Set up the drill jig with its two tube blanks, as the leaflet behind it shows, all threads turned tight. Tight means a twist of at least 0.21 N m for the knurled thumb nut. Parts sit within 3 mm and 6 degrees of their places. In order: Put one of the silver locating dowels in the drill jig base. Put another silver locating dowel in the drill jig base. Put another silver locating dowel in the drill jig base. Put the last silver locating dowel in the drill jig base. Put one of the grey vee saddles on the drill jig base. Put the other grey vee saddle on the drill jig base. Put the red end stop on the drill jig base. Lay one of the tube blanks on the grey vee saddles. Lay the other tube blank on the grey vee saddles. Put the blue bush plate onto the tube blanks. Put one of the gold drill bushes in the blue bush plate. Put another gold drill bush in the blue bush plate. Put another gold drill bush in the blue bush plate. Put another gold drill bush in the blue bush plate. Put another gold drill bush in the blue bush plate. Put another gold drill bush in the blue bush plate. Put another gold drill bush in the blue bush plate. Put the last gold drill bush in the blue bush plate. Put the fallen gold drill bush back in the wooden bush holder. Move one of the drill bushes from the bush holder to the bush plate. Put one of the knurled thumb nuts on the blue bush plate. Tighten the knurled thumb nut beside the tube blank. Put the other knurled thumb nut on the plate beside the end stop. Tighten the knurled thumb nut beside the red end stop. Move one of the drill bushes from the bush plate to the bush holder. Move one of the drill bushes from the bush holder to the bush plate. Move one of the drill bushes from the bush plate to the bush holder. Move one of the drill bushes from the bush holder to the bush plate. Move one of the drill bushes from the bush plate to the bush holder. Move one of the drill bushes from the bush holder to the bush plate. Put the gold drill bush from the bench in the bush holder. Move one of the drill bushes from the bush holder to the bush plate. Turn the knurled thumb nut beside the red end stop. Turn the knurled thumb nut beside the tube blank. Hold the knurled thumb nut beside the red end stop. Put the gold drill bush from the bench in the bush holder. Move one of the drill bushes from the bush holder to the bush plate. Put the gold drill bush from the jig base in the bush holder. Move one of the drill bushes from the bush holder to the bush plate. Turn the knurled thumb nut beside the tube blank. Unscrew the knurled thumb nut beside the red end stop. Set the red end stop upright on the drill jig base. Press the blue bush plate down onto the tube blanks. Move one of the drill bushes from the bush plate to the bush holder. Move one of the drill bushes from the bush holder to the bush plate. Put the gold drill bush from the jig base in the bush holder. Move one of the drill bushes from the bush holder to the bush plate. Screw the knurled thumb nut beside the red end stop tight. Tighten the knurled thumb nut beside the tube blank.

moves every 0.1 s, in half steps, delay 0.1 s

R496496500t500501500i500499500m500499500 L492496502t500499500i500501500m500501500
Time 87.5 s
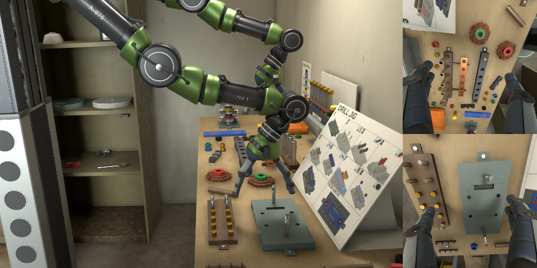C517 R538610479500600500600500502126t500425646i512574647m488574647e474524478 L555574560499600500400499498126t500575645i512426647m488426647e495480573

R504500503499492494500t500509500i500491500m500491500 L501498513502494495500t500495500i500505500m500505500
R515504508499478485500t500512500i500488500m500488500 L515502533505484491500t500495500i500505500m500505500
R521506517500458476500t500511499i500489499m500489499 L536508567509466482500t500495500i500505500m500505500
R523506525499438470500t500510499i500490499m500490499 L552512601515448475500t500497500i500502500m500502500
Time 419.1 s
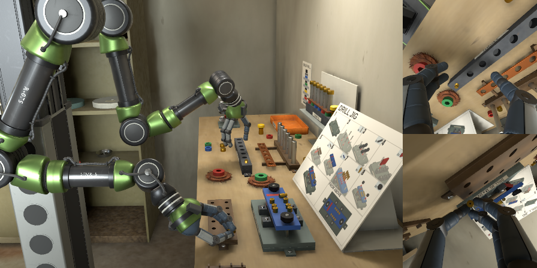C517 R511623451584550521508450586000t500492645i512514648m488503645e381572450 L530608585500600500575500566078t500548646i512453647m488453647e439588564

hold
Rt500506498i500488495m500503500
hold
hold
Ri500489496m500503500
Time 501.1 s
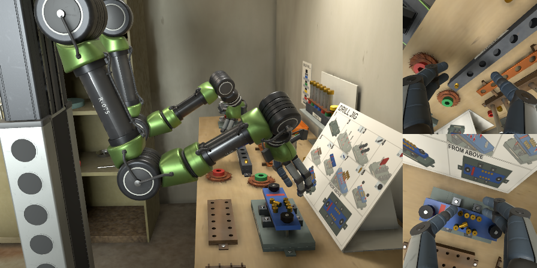C517 R558603470542590508541489410045t500468645i512531647m488530646e462584452 L530608585500600500575500566078t500548646i512453647m488453647e438588564

R570484527473428447500
R558490519463430449500
R548496513454432453500
R537500507446432457500
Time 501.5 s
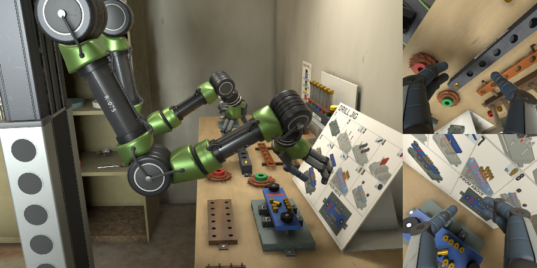C517 R570600474559579517563468429046t500468645i512531647m488531646e468582453 L530608585500600500575500566078t500548646i512453647m488453647e438588564

R529504500442434461500
R520506495440434466500
R513506490438434472500
R504508485434434478500
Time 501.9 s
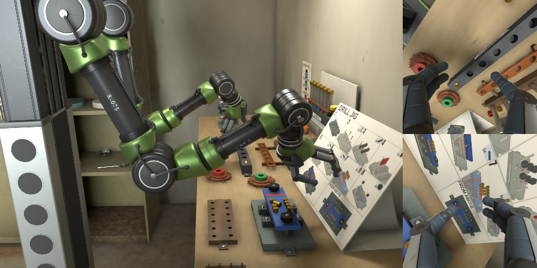C517 R577600475570569520571435473046t500468645i512531647m488531646e469581455 L530608585500600500575500566078t500548646i512453647m488453647e438588564

R495508480432434483500
R487510477431436490500
R480510476431436495500
R474510473430436502500
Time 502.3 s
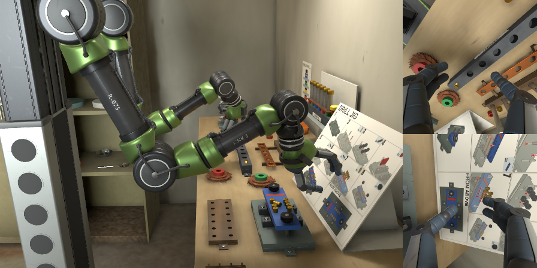C517 R577602472570569521565427522046t500468645i512531647m488531646e469581457 L530608585500600500575500566078t500548646i512453647m488453647e438588564

R467508471430436506500
R460506470429438514500
R451506472429438518500
R442502476431438523500
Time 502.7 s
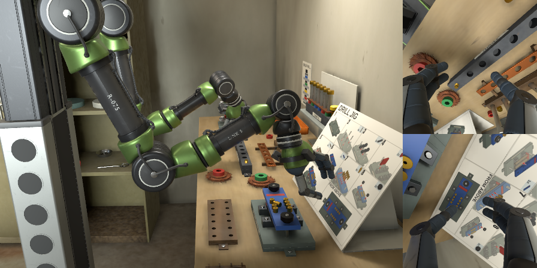C517 R573604468562577517551445566046t500468645i512531647m488531646e467582458 L530608585500600500575500566078t500548646i512453647m488453647e438588564

R431500480433438527500
R417496488436438533500
R403498497437438536500
R390498510443436538500
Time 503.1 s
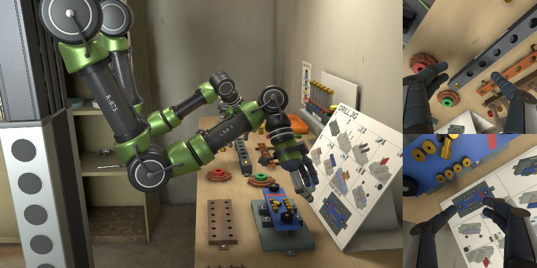C517 R563604465547588505528480594046t500468645i512531647m488531646e463583460 L530609585500600500575500566078t500548646i512453647m488453647e438588564

R377504520451434541500
R373512531459432544500
R376520536468430548500
R382526531475428550500
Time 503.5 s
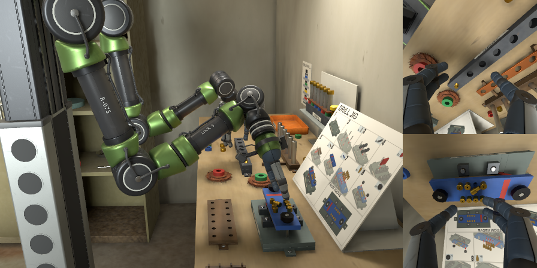C517 R545605467528596492495510599046t500468645i512531647m488531646e454586461 L530608585500600500575500566078t500548646i512453647m488453647e438588564

R395526521483426548500
R430520511488420535500
R471514505491414518500
R504508503495410504500
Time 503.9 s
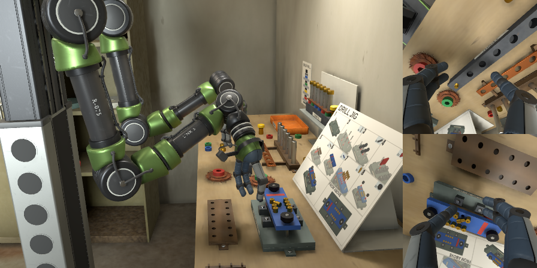C517 R528609471508599487455515588046t500468645i512531647m488531646e444587458 L530609585500600500575500566078t500548646i512453647m488453647e438588564

R521504501498412496500
R524502500499420494500
R524502500501432493500
R520500500501446493500
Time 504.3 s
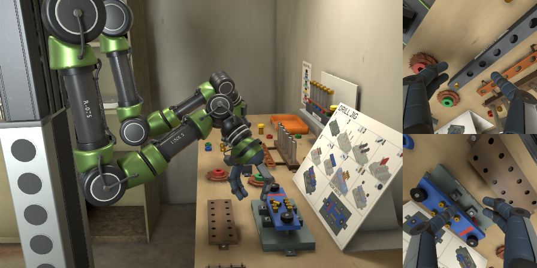C517 R530610472511599490420515557046t500468645i512531647m488531646e436588454 L530608585500600500575500566078t500548646i512453647m488453647e438588564

R515500499502460495500
R508498498501474497500
hold
R500498500
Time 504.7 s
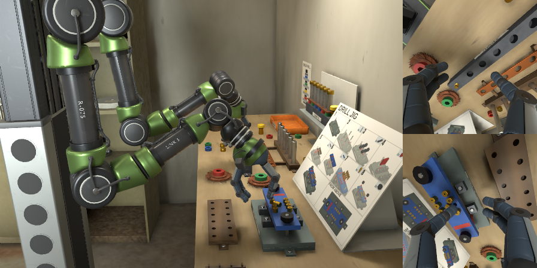C517 R533610472516599493408517536046t500468645i512531647m488531646e432588452 L530608585500600500575500566078t500548646i512453647m488453647e438588564

hold
hold
R496506500
R496514500502502499500
R496518500
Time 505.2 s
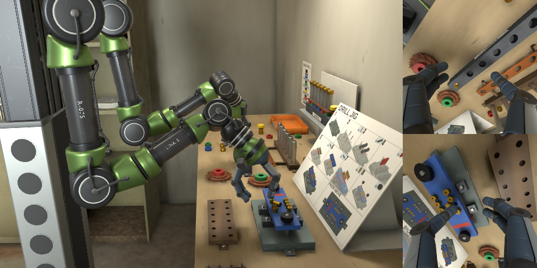C517 R533610472516598494407517533046t500468645i512531647m488531646e432588452 L530608585500600500575500566078t500548646i512453647m488453647e438588564

R496520502
R498516501499502498500
R500514500
R503508501
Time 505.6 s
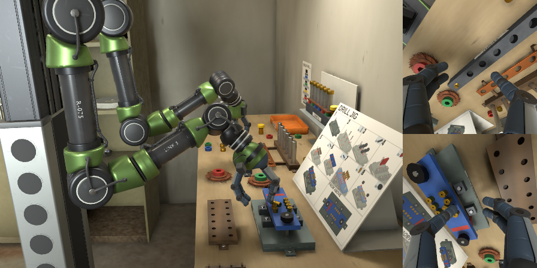C517 R533613472516598494408517534046t500468645i512531647m488531646e431588452 L530608585500600500575500566078t500548646i512453647m488453647e438588564

R504504500
R507500501
R509498500
R509498500
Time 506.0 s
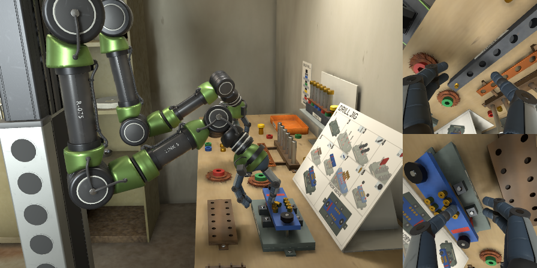C517 R534614472517598494408518535046t500468645i512531647m488531646e431588452 L530608585500600500575500566078t500548646i512453647m488453647e438588564

R506498499
hold
hold
hold
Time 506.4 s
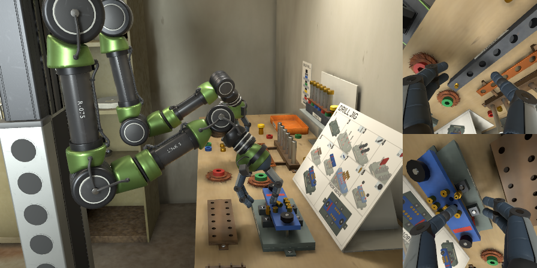C517 R535614472517598494408518535046t500468645i512531647m488531646e432588452 L530608585500600500575500566078t500548646i512453647m488453647e438588564

hold
hold
hold
hold
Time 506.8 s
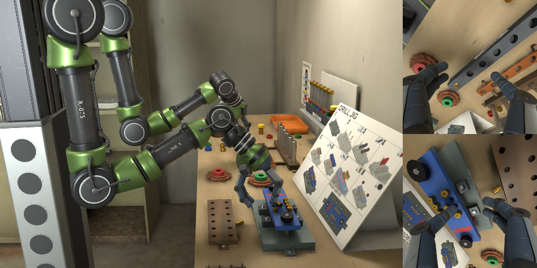C517 R535614472517598494408518535046t500468645i512531647m488531646e432588452 L530608585500600500575500566078t500548646i512453647m488453647e438588564

hold
hold
hold
hold
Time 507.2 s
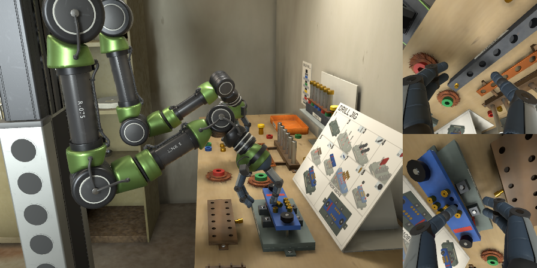C517 R535614472517598494408518535046t500468645i512531647m488531646e432588452 L530608585500600500575500566078t500548646i512453647m488453647e438588564

R498496496
R497492493
R499488485
R504488480
R510490475
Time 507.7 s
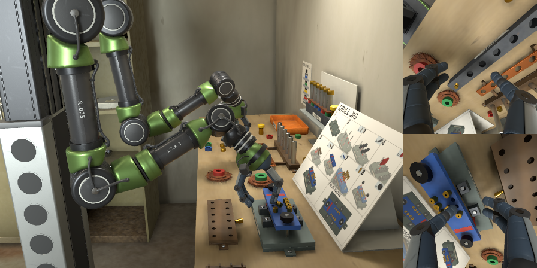C517 R535613471517598494408518535046t500468645i512531647m488531646e432588452 L530608585500600500575500566078t500548646i512453647m488453647e438588564

R517496474
R517502481
R516508486
R508510494
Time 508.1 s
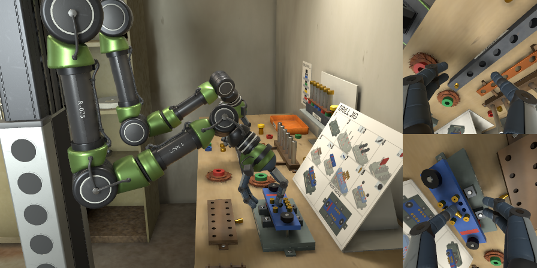C517 R538613467517598494408518535046t500468645i512531647m488531646e433588453 L530608585500600500575500566078t500548646i512453647m488453647e438588564

R504508498
R500506504
R500502509
R499500512
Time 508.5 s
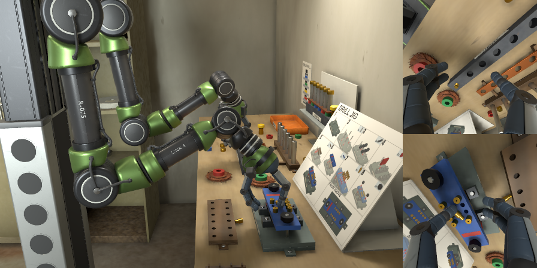C517 R538614467517598494408518535046t500468645i512531647m488531646e434588453 L530608585500600500575500566078t500548646i512453647m488453647e438588564

R498498514
R498498514
R498498514
hold
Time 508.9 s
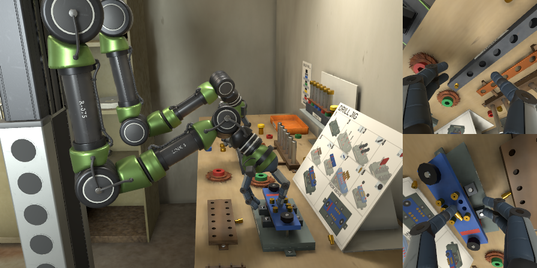C517 R539614469517598494408518535046t500468645i512531647m488531646e434588453 L530608585500600500575500566078t500548646i512453647m488453647e438588564

R498500505
hold
hold
hold
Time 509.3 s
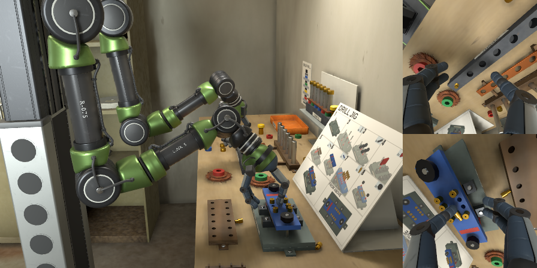C517 R539614470517598494408518535046t500468645i512531647m488531646e435588453 L530608585500600500575500566078t500548646i512453647m488453647e438588564

R498498505
R498498510
R498498514
R499498516
R500498520
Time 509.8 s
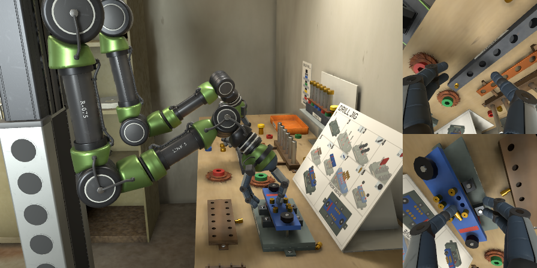C517 R539614472517598494408518535046t500468645i512531647m488531646e435588454 L530608585500600500575500566078t500548646i512453647m488453647e438588564

R503500521
R501500522
R499500522
R498498523
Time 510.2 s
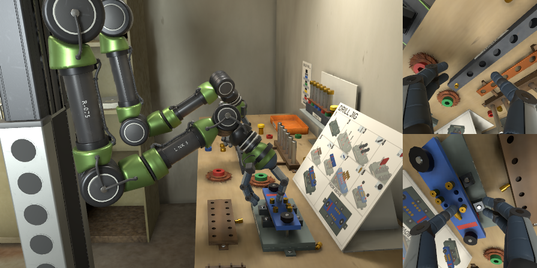C517 R539614475517598494408518535046t500468645i512531647m488531646e437588454 L530608585500600500575500566078t500548646i512453647m488453647e438588564

R497498521
R494498520
R492500517
R490500516
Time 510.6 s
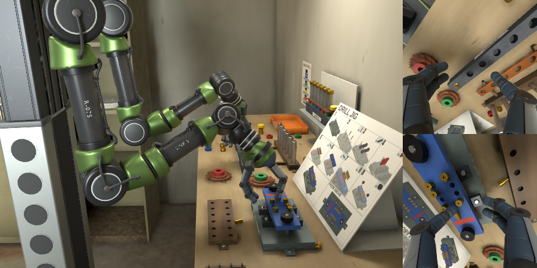C517 R539614478517598494408518535046t500468645i512531647m488531646e438588455 L530608585500600500575500566078t500548646i512453647m488453647e438588564

R489500514
R490498511
R493498508
hold
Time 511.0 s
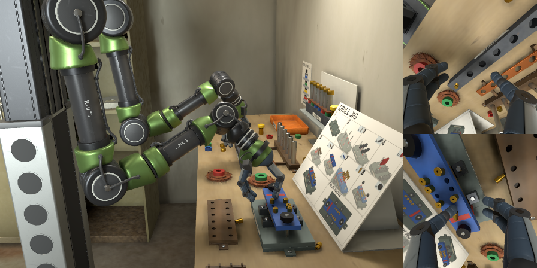C517 R538614481517598494408518534046t500468645i512531647m488531646e437588455 L530608585500600500575500566078t500548646i512453647m488453647e438588564

R496496502
R495490498
R494484496
R496476495
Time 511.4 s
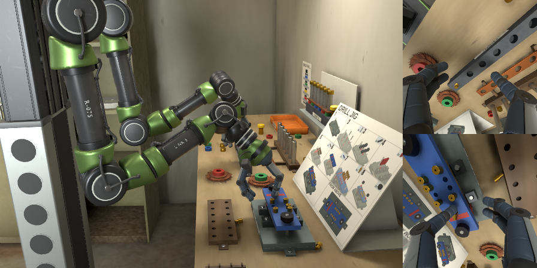C517 R537614481517598494408518535046t500468645i512531647m488531646e437588455 L530609585500600500575500566078t500548646i512453647m488453647e438588564

R496472497
R499472498
R497476499
R497482499
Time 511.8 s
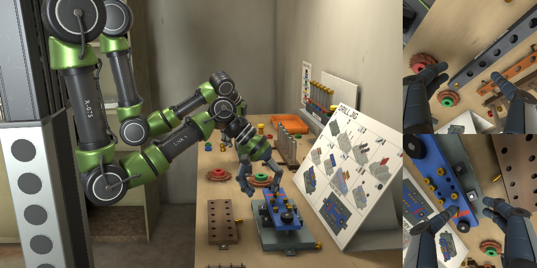C517 R537610481517598494408518535046t500468645i512531647m488531646e438588455 L530608585500600500575500566078t500548646i512453647m488453647e438588564

hold
hold
hold
hold
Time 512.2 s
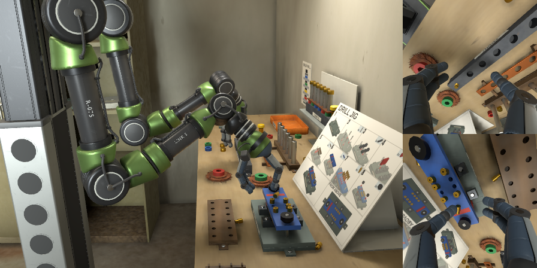C517 R537608481517598494408518535046t500468645i512531647m488531646e438588455 L530608585500600500575500566078t500548646i512453647m488453647e438588564

hold
Rt500497501i500502501m500502501
Rt500487503i500512503m500513503
Rt500474504i500523503m500523503
Rt500466500i500535500m500535500
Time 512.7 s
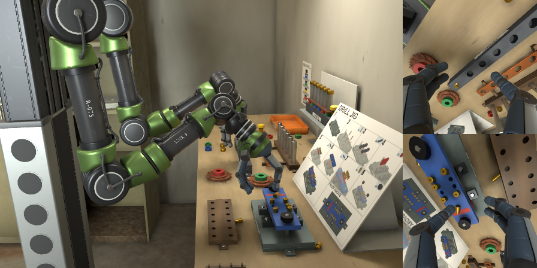C517 R537608481517598494408518535054t500464647i512535648m488535648e439588455 L530608585500600500575500566078t500548646i512453647m488453647e438588564

Rt500470497i500531497m500531497
hold
hold
hold
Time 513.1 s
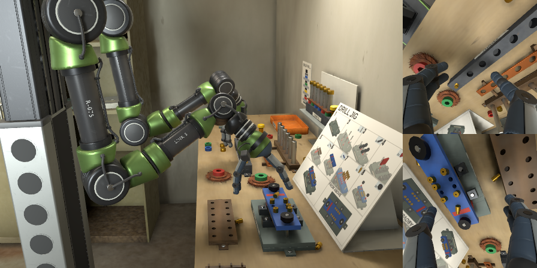C517 R537608481517598494408518535126t500426646i512572647m488572647e439588455 L530608585500600500575500566078t500548646i512453647m488453647e438588564

hold
R516496497504496509500t500508500i500492500m500492500
R533494495506490517500t500512500i500488500m500488500
R550494494509486524500t500511500i500489500m500489500
R555498494507482525500t500510499i500490499m500490499
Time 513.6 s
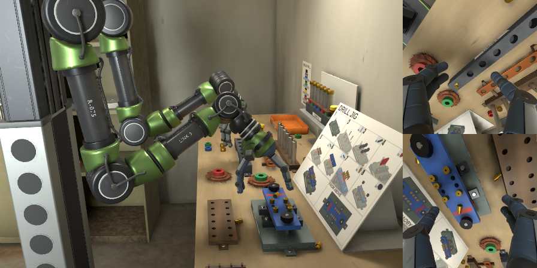C517 R539608480512599496406513532112t500435646i512563647m488564647e441588456 L530608585500600500575500566078t500548646i512453647m488453647e438588564

R541508494506486522500t500510499i500489499m500489499
R526514494505490515500t500511500i500489500m500489500
R510512498t500512500i500488499m500488499
Rt500512496i500487494m500487494
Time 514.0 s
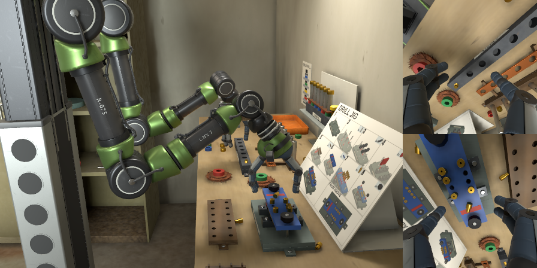C517 R546610480501600500403501526086t500447646i512551647m488551646e452586459 L530609585500600500575500566078t500548646i512453647m488453647e438588564

R499502498t500511492i500488490m500487490
Rt500513485i500487486m500487486
Rt500512488i500489490m500489490
Rt500511492i500490494m500490494
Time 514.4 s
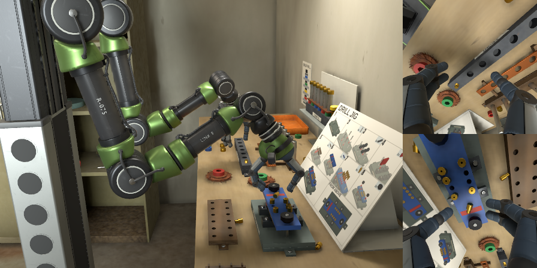C517 R546610480500600500403500525051t500464635i512533634m488532634e452586459 L530608585500600500575500566078t500548646i512453647m488453647e438588564

Rt500510497i500491498m500491498
Rt500506499i500494499m500494499
Rt500505500i500495500m500495500
Rt500505500i500495500m500495500
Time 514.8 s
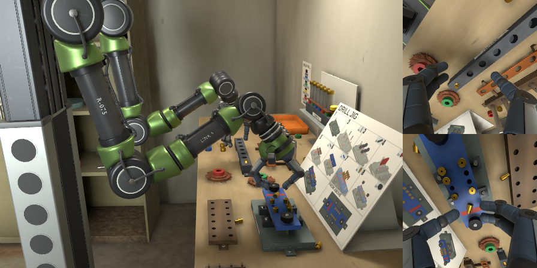C517 R546610479500600500403500525031t500475630i512523631m488523631e452586459 L530608585500600500575500566078t500548646i512453647m488453647e438588564

Rt500501500i500499500m500499500
Rt500503498i500498499m500498499
Rt500501500i500499500m500499500
Rt500503499i500498499m500498499
Rt500504498i500497499m500497499
Rt500505498i500496499m500497499
Rt500499501i500501501m500501501
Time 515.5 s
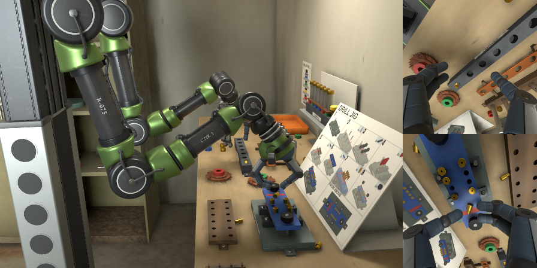C517 R546610479500600500403500525022t500480629i512519630m488519630e452586459 L530608585500600500575500566078t500548646i512453647m488453647e438588564

Rt500498502i500501501m500501501
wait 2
R498506501
R498516501
R497524499
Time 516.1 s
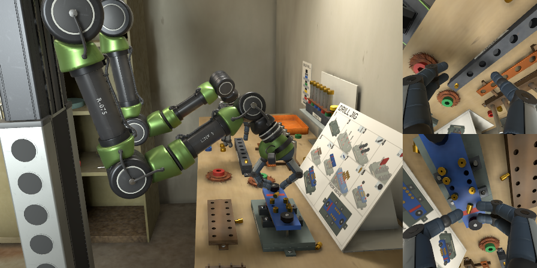C517 R546610479500600500403500525021t500480629i512518630m488518630e452586459 L530608585500600500575500566078t500548646i512453647m488453647e438588564

R497528499
R497528499
R499526498499498498500
R499520498
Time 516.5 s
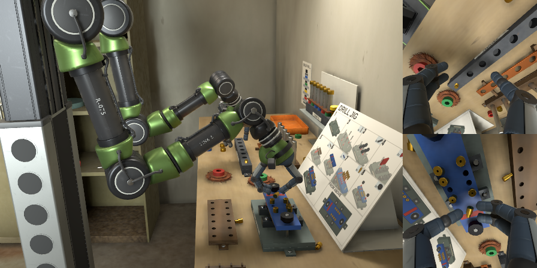C517 R546614480500600500403500525021t500480629i512518630m488518630e451586459 L530608585500600500575500566078t500548646i512453647m488453647e438588564

R497514499
R497506499500500500500
hold
hold
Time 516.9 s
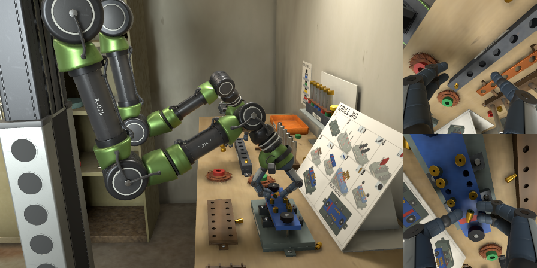C517 R546617479500600500403500525021t500480629i512518630m488518630e450587458 L530608585500600500575500566078t500548646i512453647m488453647e438588564

hold
hold
hold
R498500501
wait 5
Rt500505500i500495500m500495500
hold
Rt500505500i500495500m500495500
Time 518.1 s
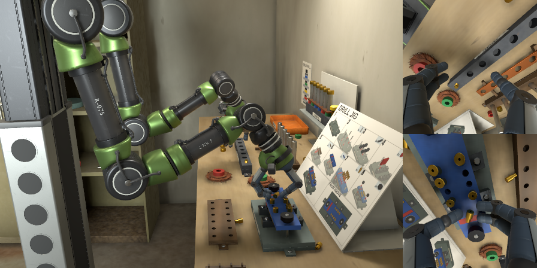C517 R546617480500600500403500525019t500481629i512517630m488518630e450586458 L530608585500600500575500566078t500548646i512453647m488453647e438588564

Rt500505500i500495500m500495500
Rt500505500i500495500m500495500
Rt500505500i500495500m500495500
Rt500499500i500495500m500501500
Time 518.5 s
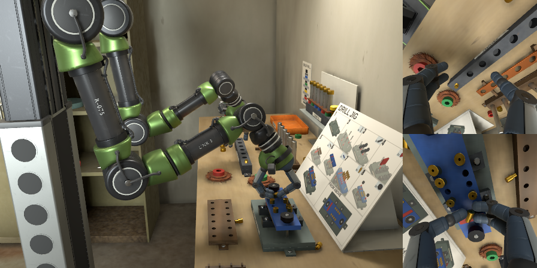C517 R546617480500600500403500525006t500488629i512511631m488511631e450586458 L530608585500600500575500566078t500548646i512453647m488453647e438588564

R499500498t500499500i500495500m500501500
Rt500502499i500500499m500498499
Rt500505498i500500499m500496499
Ri500500499
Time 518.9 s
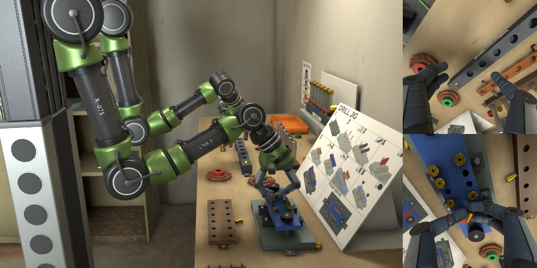C517 R546617480500600500403500525004t500488630i512506630m488512631e450586458 L530608585500600500575500566078t500548646i512453647m488453647e438588564

Rm500496498
R497500499
hold
hold
